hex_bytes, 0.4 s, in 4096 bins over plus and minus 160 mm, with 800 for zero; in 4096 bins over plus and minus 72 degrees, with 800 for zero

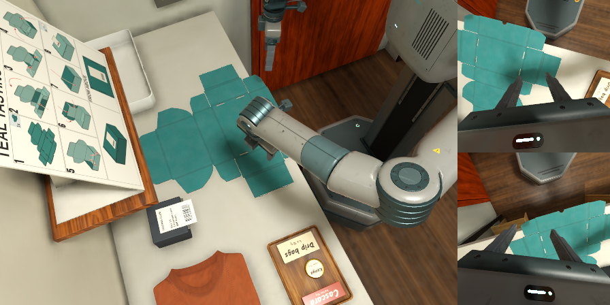R 74 938 851, -6 100 -7, -4 -8 -100, 92. L 34 924 482, 5 98 19, 71 10 -70, 64. Base. Camera 1887, -6 89 45, 100 7 0

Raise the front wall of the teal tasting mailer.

9149EAA6776476BB4777D9473F9B7A9209144D1D59800800800
